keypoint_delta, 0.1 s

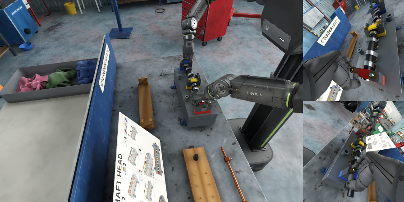R 183 594 873, 0 100 2, -11 2 -99, 11, tips 14 23 90, 14 57 92, 6 37 61, -8 34 53, -18 33 48. L 167 594 511, 2 100 -1, 78 -3 -63, 11, tips 14 -23 91, 15 -56 91, 5 -37 56, -8 -35 49, -18 -34 44. Base. Camera 773, -6 73 68, 100 9 0

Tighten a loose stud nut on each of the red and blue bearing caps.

R502497498485501486515500504t500504500i501495500m500500501r500499502l500500501 L500497497496501520494499485t501496500i500504501m500500507r500501507l500501506 B500500500
